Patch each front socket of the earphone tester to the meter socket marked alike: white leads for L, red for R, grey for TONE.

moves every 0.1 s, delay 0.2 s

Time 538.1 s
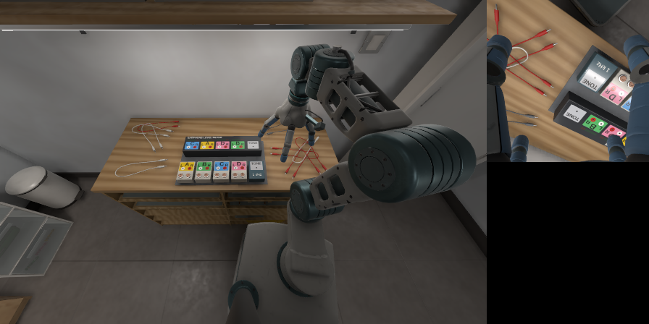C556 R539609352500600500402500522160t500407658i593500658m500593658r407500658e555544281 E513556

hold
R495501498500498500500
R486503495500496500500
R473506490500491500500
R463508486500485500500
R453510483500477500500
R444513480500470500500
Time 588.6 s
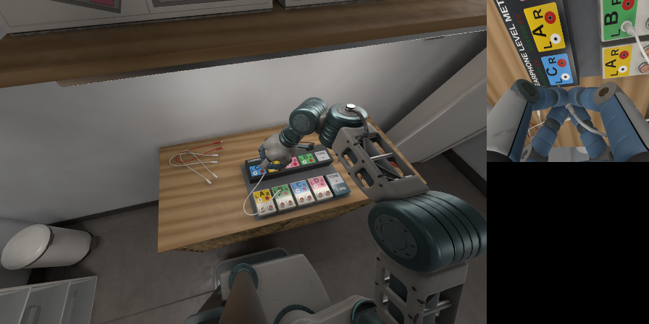C559 R525630327473596506430484430006t500488655i512500658m500513657r489500657e566562259 E578560

R549501517488535511500
R549501516488533511500
R550501516488530510500
R549501516489527510500
R548506516489523509500
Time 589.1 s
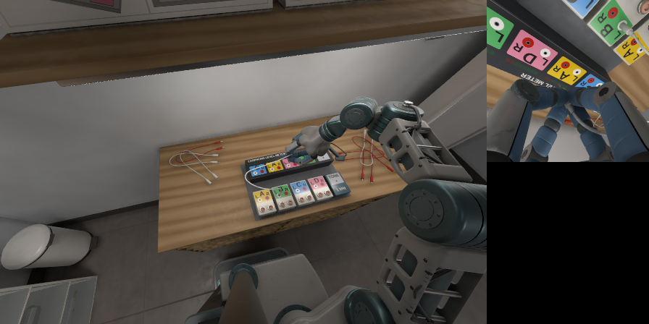C559 R550630336458590508409459488006t500488655i512500658m500513657r489500657e581561265 E578560

R544512515490519507500
R531521510494512504500
R516527505
R507525500500501500500
R502520500
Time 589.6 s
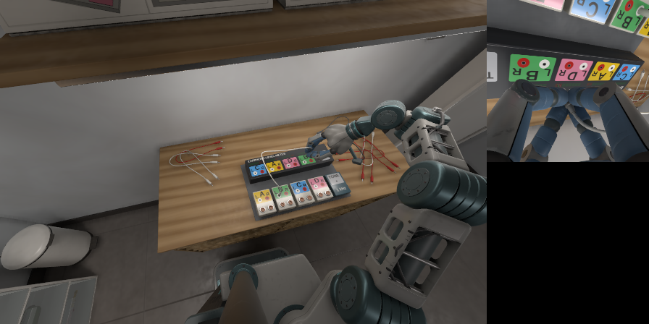C560 R570637342450586510417449524006t500488655i512500658m500513657r489500657e592569276 E578560

R500511500
R501503500
hold
hold
hold
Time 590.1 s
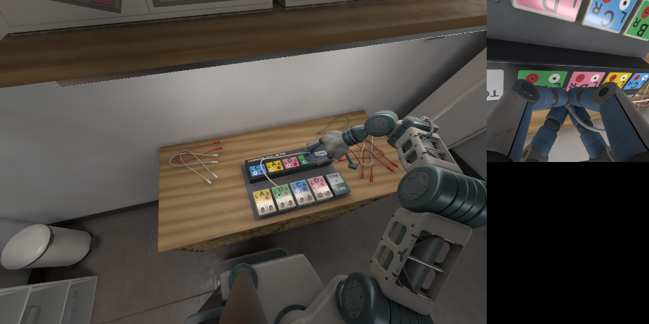C559 R571644343450586510417449524006t500488655i512500658m500513657r489500657e594571275 E578560

hold
R500502500500500501500
R501504501500500503500
R501505501
R500505500
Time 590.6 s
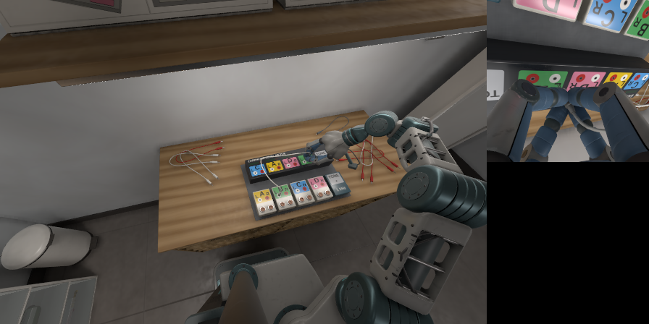C559 R571644343449586510418449524006t500488655i512500658m500513657r489500657e594572275 E578560

R499505499
R500505499
R500505500
R500505500
R500505500
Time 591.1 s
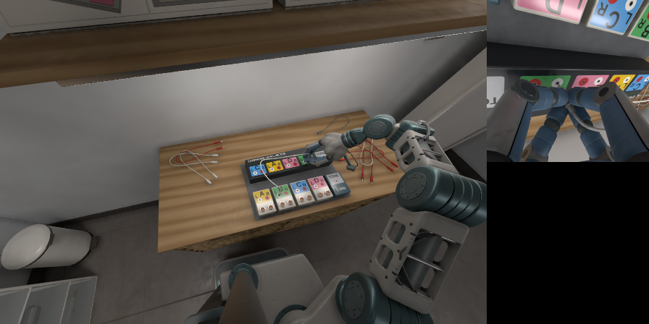C559 R571647343448585510419447524006t500488655i512500658m500513657r489500657e595573276 E578560

R500506500
R500506500
R500507500
R500507500
R499508500
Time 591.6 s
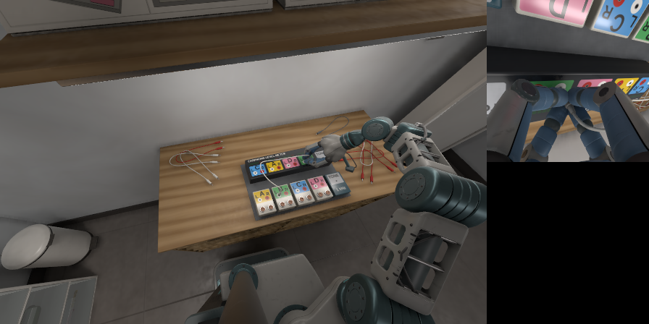C559 R571649343448585510419447524006t500488655i512500658m500513657r489500657e596574276 E578560

R499510501
R499511501
hold
hold
R500505500
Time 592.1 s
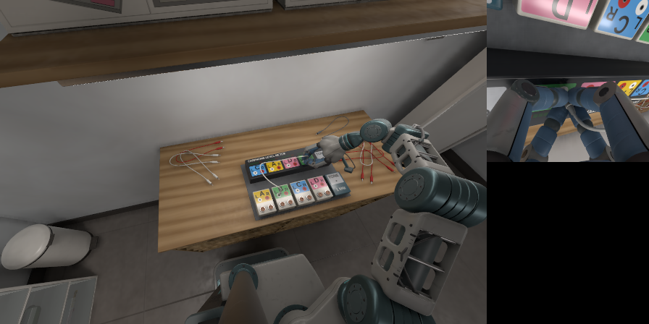C559 R571651343448585510419447524006t500488655i511500658m500513657r489500657e596575276 E578560

R500502500
R500500500
R500499500
hold
hold
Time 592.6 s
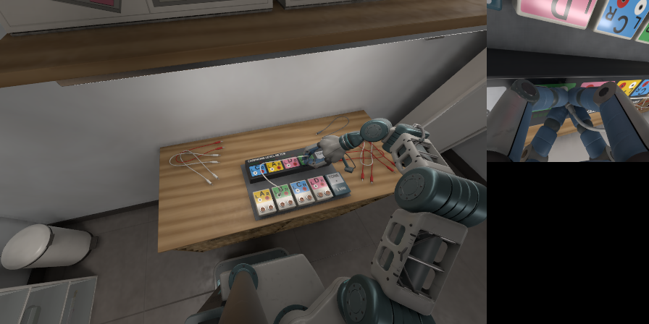C559 R571650343448585510419447524006t500488655i511500658m500513657r489500657e596575276 E578560

Rt500526482i457500463m500459466r542500463
Rt500517489i469500476m500470478r530500476
R500499500t500500498i493500493m500493494r506500493
Rt500490502i510500500m500509501r489500500
Rt500488502i512500500m500511501r487500500
Rt500489503i513500501m500512502r487500502
Rt500495501i507500501m500506501r493500501
Rt500499500i502500500m500501500r499500500
Ri499500500r501500500
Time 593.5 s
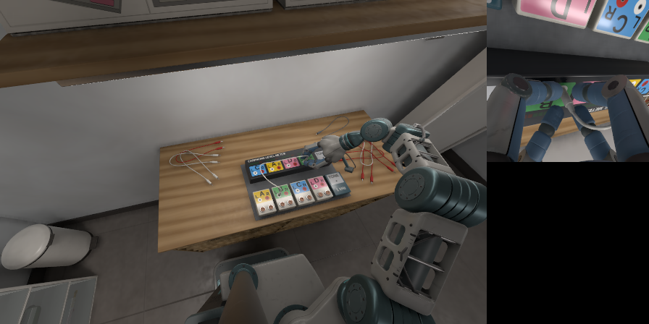C559 R571650343448585510419447524027t500477657i522500657m500522657r478500657e596575276 E578560

R500500500t500500501
R500497500
R500489500t500499501
R499479499
R499468500t500500499
R497462500
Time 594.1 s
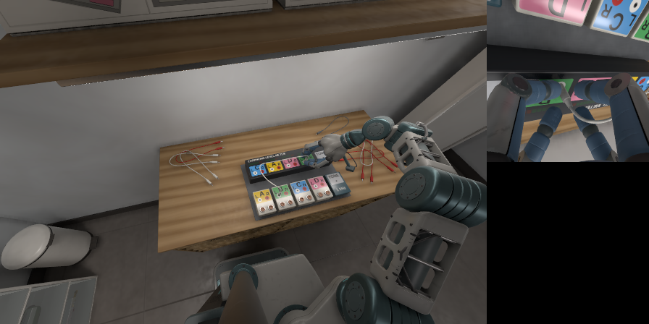C559 R571647343448585510419447524029t500476658i524500657m500524657r476500657e595574276 E578560

R483465501501498498500
R467473501501496497500e473480499
R452485501502495495500e468478495
R445495503502494494500e466482493
R444499503503492492500
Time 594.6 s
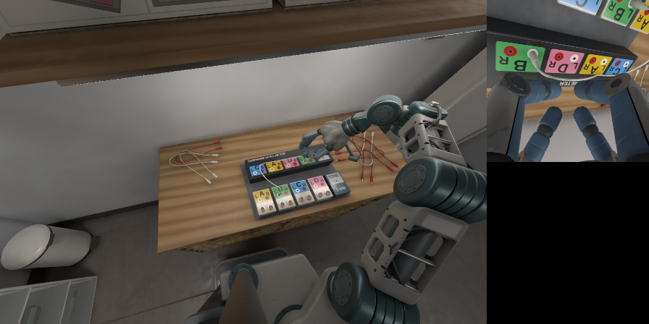C559 R562630344451586510416450521028t500476657i524500657m500524657r476500657e589566277 E578560

R444499504503491492500
R442499504503490491500
R443499503503490490500
R443499503503489490500
R443499503503489490500
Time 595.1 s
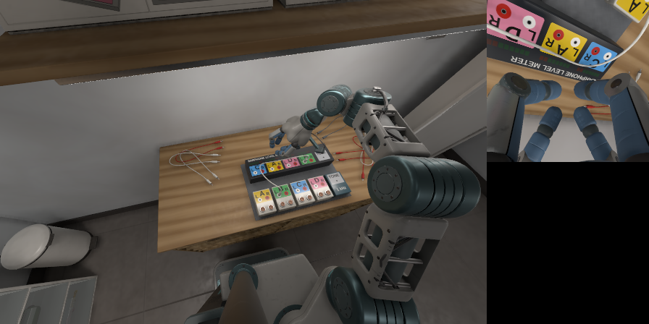C559 R532630345462592507408462505028t500476657i524500657m500524657r476500657e570559275 E578560

R443499504502488490500
R442499504502488490500
R442501504502489490500
R443504503501489491500
R444507503501489491500
